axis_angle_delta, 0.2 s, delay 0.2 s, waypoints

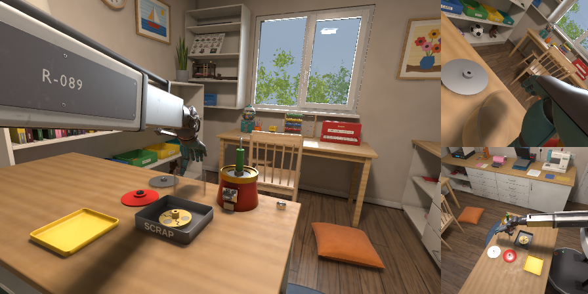R 800 101 105, 1 0 -100, 99 13 1, 93, tips 15 -30 110, 21 123 106, 4 124 110, -12 125 107, -30 119 84. Base. Camera 82 -237 380, 93 28 -24, 30 -95 4

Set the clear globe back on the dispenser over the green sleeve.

position: 0.0 0.0 -2.1; rotation: 0.12 0.98 0.13 0.3; thumb: 0.0 1.4 0.9; index: 0.0 -1.0 0.7; middle: 0.0 -1.1 0.9; ring: 0.0 -1.1 0.8; little: 0.2 -1.2 1.1
base: 0.0 -0.1 0.0
